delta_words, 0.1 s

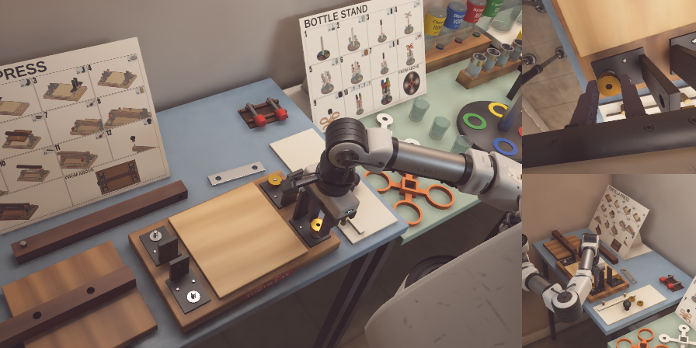R 206 793 591, 0 100 0, -51 0 86, 29. Base. Camera 1666, 9 74 66, 99 -12 0

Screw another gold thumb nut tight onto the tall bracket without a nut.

R down 5 close 10
